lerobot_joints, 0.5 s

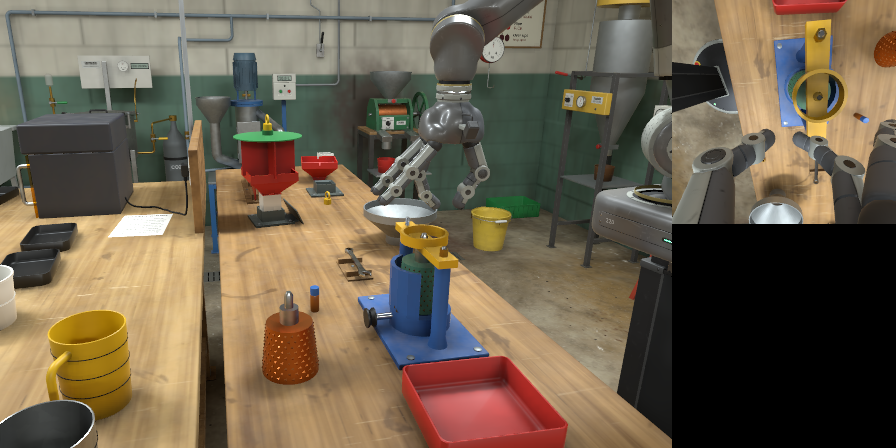R joints 44 6 24 121 -21 62 -18, 447 -152 237, -1 -1 -100, 96 -28 0, 23, tips 0 -24 175, 30 122 159, 0 22 178, -30 124 157. Torso joints 813. Camera 982 649 486, -35 -89 -30, -93 37 0
{"j1.pos": 43.6, "j2.pos": 6.5, "j3.pos": 23.8, "j4.pos": 121.2, "j5.pos": -20.6, "j6.pos": 62.2, "j7.pos": -18.3, "grip.pos": 15, "thumb_x.pos": 0.0, "thumb_y.pos": -24.0, "thumb_z.pos": 175.5, "index_x.pos": 30.3, "index_y.pos": 122.0, "index_z.pos": 159.4, "middle_x.pos": 0.0, "middle_y.pos": 21.9, "middle_z.pos": 177.8, "ring_x.pos": -30.3, "ring_y.pos": 124.4, "ring_z.pos": 157.3, "t1.pos": 813.0}

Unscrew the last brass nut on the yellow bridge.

{"j1.pos": 34.1, "j2.pos": 12.0, "j3.pos": 30.2, "j4.pos": 114.6, "j5.pos": -24.7, "j6.pos": 64.5, "j7.pos": 17.1, "grip.pos": 15, "thumb_x.pos": 0.0, "thumb_y.pos": -23.4, "thumb_z.pos": 176.1, "index_x.pos": 30.3, "index_y.pos": 125.3, "index_z.pos": 156.3, "middle_x.pos": 0.0, "middle_y.pos": 22.0, "middle_z.pos": 177.8, "ring_x.pos": -30.3, "ring_y.pos": 124.7, "ring_z.pos": 157.0, "t1.pos": 813.1}
